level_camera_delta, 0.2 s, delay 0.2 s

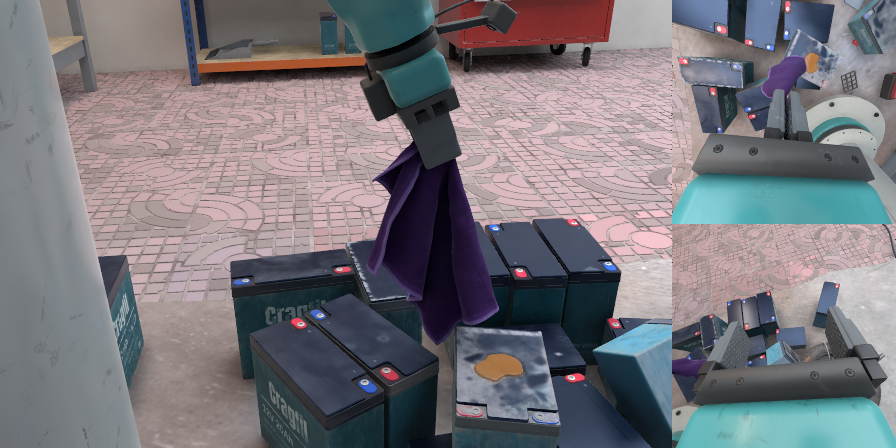R 437 96 565, 12 43 90, 99 -5 -10, 94. L 97 203 597, 36 93 6, 10 3 -99, 5. Camera 622, -1 43 90, 100 3 0

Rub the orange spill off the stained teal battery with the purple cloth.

R500500500 L542527434503539496495
